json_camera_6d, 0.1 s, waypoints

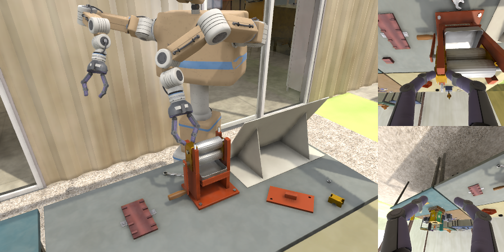R -427 -144 1229, -14 99 -3, 97 13 -19, 54, tips 0 -35 146, 0 35 146. L -3 53 1007, 25 97 1, 90 -24 37, 19, tips 0 18 145, 0 -17 146. Base. Camera 788, -5 -87 -49
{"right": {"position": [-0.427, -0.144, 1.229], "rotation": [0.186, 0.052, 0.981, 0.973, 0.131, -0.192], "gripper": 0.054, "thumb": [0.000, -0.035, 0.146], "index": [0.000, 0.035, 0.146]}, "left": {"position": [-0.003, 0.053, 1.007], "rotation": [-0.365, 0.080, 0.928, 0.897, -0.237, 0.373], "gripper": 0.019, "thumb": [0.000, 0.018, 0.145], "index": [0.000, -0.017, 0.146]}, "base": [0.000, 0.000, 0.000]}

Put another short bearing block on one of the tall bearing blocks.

{"right": {"position": [-0.427, -0.144, 1.229], "rotation": [0.180, 0.050, 0.982, 0.973, 0.137, -0.185], "gripper": 0.054, "thumb": [0.000, -0.035, 0.146], "index": [0.000, 0.036, 0.146]}, "left": {"position": [-0.003, 0.053, 1.007], "rotation": [-0.367, 0.071, 0.928, 0.895, -0.247, 0.373], "gripper": 0.004, "thumb": [0.000, 0.002, 0.139], "index": [0.000, 0.008, 0.135]}, "base": [0.000, 0.000, 0.001]}
